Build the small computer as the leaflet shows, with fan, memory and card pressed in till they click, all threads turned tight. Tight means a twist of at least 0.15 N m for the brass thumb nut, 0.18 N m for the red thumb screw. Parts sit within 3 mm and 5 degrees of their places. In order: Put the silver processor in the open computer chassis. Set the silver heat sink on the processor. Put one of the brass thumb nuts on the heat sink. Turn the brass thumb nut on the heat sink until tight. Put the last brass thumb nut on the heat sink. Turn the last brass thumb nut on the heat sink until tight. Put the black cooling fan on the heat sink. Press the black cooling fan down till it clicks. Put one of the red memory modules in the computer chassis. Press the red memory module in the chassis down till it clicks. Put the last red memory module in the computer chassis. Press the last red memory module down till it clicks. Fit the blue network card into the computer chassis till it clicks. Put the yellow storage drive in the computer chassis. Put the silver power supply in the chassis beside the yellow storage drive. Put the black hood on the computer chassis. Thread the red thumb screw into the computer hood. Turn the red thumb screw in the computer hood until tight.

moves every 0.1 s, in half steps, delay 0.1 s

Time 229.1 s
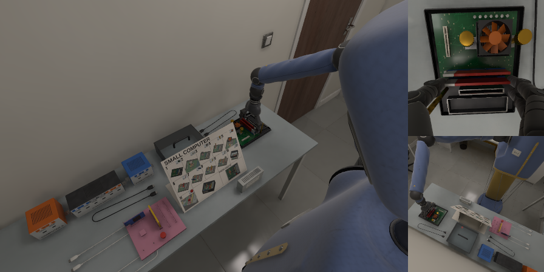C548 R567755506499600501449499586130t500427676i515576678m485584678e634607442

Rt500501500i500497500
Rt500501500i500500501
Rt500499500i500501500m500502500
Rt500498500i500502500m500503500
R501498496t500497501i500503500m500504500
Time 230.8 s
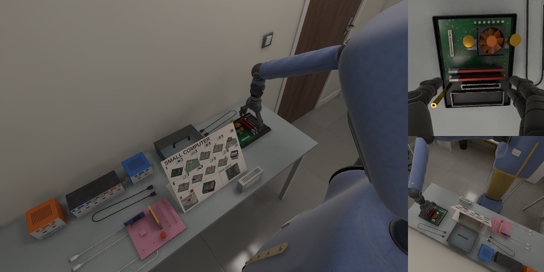C548 R568748506499600501448498586143t500417676i515582678m485582678e637604441

hold
hold
R500496497t500509500i500490500m500492500
R498496499t500513500i500487500m500488500
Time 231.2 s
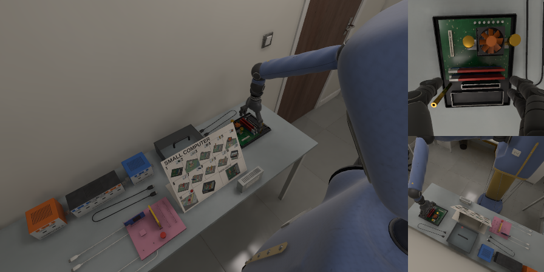C548 R568749506499600501448499586142t500417676i515582678m485582678e637604441

R497496500498502499500i500487500m500489500
R499496502498504499500t500507500i500487501m500489500
Rt500504500i500488501m500489500
R500498497500502497500t500504500i500494500m500490500
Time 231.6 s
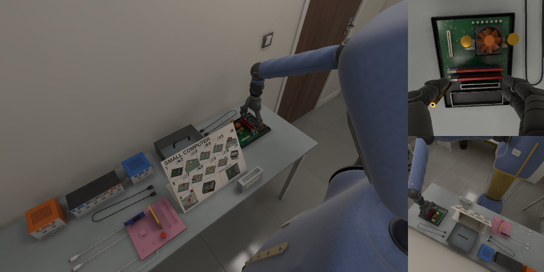C548 R567749507499600500450500586116t500430677i515567678m485569678e636605441

Rt500506500i500496500m500496500
R497498497500500500500t500508500i500498500m500497500
R500504497t500505501i500492500m500493500e486504504
R500510497t500499500i500499500m500498500
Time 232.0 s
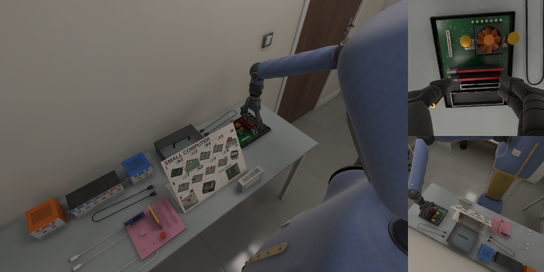C548 R567749507500600500451500587099t500438677i515559678m485560678e635605442

R500514497t500502500i500498500m500497500
R501522496t500510500i500494500m500494500
R503528497t500513500i500494501m500493500
R503532497t500510500i500496501m500496500
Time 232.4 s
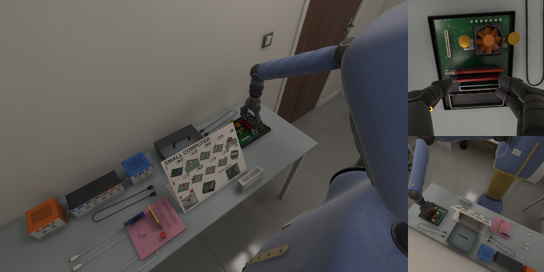C548 R567750507499600501451499587094t500439676i515556677m485554678e634605442

R503536497t500508500i500497501m500501500
R503538497t500506501i500498502m500503500
Ri500494503m500499500
Rt500505501i500501503m500504500
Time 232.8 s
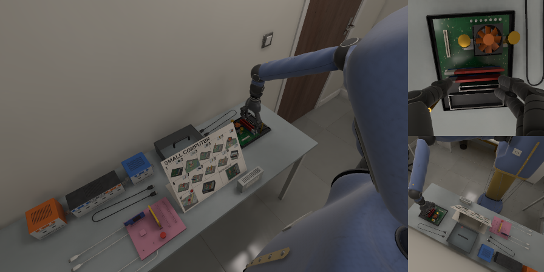C548 R567751507498600501451498587094t500438676i515556675m485553678e634606442

R502524494t500504501
R502512494
R501498496m500503500
R501486496t500503500i500502502
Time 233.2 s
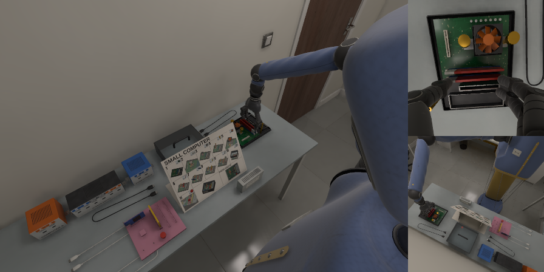C548 R567751507498600501451499587095t500438676i515555676m485556678e634606442

R499484494t500505500i500497501m500496500
Rt500502500i500502501m500501500
Rt500499500i500503500m500502500
Ri500504500
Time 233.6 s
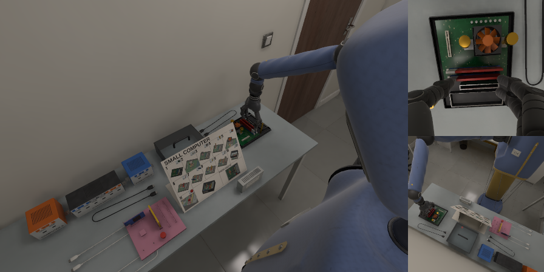C548 R567749507500600500450500587091t500442677i515556678m485556678e635605442

hold
hold
R500472497t500502500i500498500m500499500
R500444497t500511500i500490500m500490500
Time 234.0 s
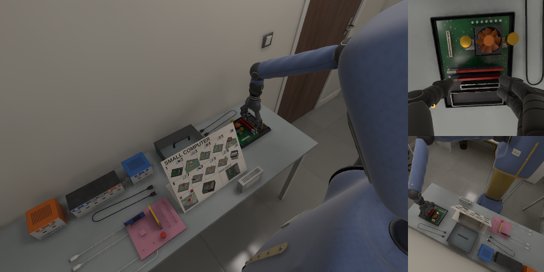C548 R567748507500600500450500587095t500440677i515558678m485558678e635605442

R498416496t500513500i500488500m500489500
R494400495500498500500i500488500m500489500e514462496
R471400492503490503500t500511500i500488500m500488500e508462499
R446410487506482505500t500511500i500488500m500488500e503468500
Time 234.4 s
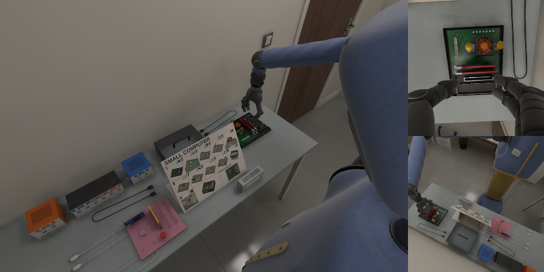C548 R566730507499600501449499586071t500453677i515546678m485547678e640598440

R421434483509474505500t500512500i500488500m500488500e488480506
R406456480509470505500t500512500i500488500m500488500e470488512
R395476477512468504500t500512500i500488500m500487500e463494514
R394484475513466506500t500503499i500497499m500497499e457494514
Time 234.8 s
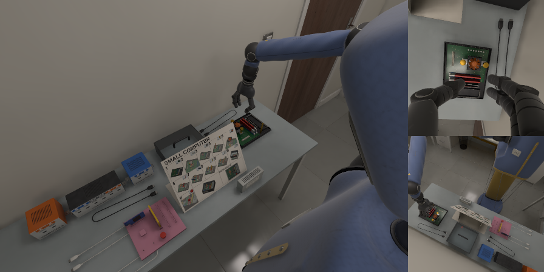C548 R548717503494600507433491574042t500467677i515532678m485532678e639592441

R395492471515464507500t500514496i500489497m500489497
R396494467516462505500t500502500i500499500m500498500
R399498459517460504500t500512497i500490498m500489498e456504513
R400498455517460504500t500498502i500500501m500500501e457502512
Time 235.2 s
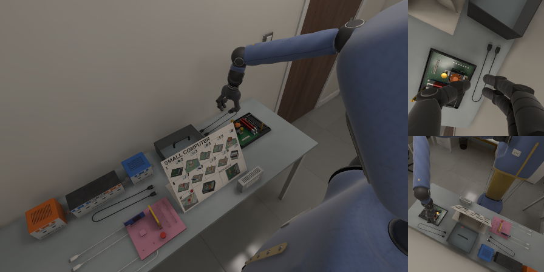C548 R525716497487598516416481550025t500476675i515525677m485524677e630591443

R404498447519458502500t500506499i500495499m500495499e458500510
R406498442520456501500t500495502i500502501m500503501e456504510
R408496438521456499500i500502501m500502501e450500511
R411500435520454498500e448500510
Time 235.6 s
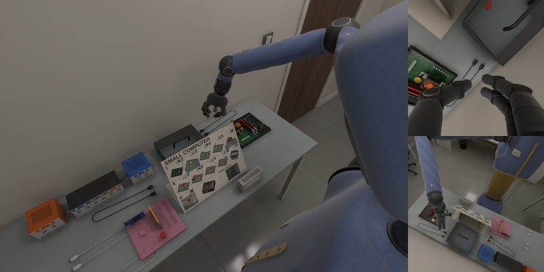C548 R503716486480595525405475517021t500478675i515522677m485522677e620590446

R413498432519454495500e441496509
R415498431519454492500e434498508
R414496425520452491500e424494508
R418498426519452490500e421492505
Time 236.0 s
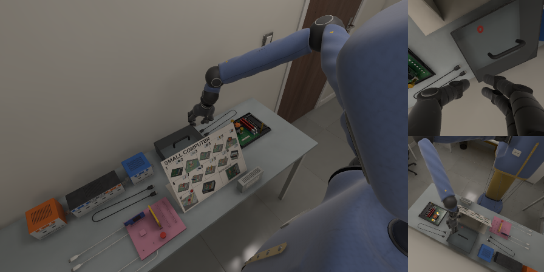C548 R484717471474592531404480480026t500475676i515523678m485523678e606588448

R420496424516454487500e412494503
R421498420515454484500e405494500
R421498420514452483500e399486495
R423498420512452482500e397486491
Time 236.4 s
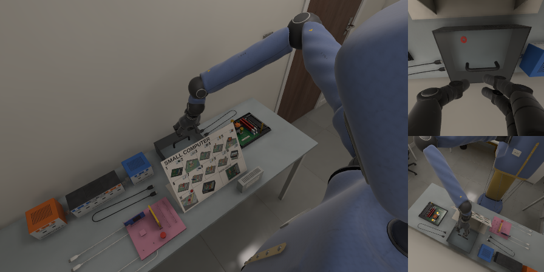C548 R467717454473590533417495445026t500475676i515523678m485523678e586586448

R423494420511452480500e393484485
R425496418506452479500e394484481
R427498415505454478500e395490477
R428496414503454477500e395486471
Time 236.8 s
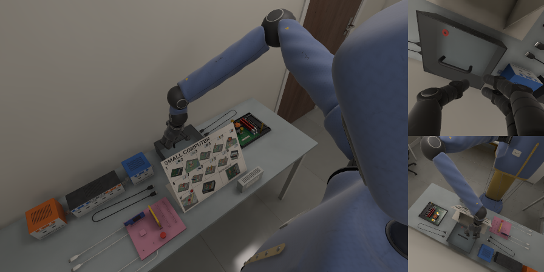C548 R451717437475592530443510419026t500475676i515523678m485523678e563581444

R431496413502454478500e396488467
R433496412499454479500e401488463
R437496410496454479500e408488461
R441496408495456481500e410492458
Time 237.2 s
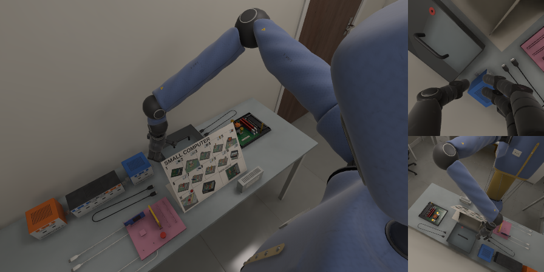C548 R438717420480595524473518405026t500475676i515523678m485523678e539577437

R446498405492458481500e414496456
R449496402492458481500e418496454
R457496398491458482500e426498455
R464498396490460484500e428504455
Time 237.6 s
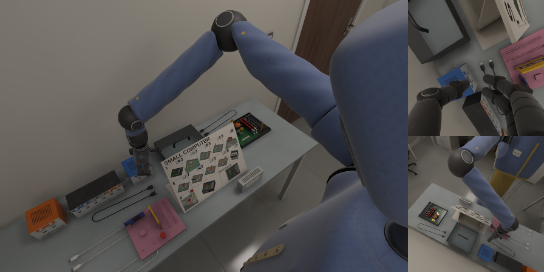C548 R425717396489599513512514402026t500475676i515523678m485523678e520575426

R470500394490462487500e436504455
R473502393489464488500e438508455
R476510393488466490500e440520456
R476522396488470490500e438524452
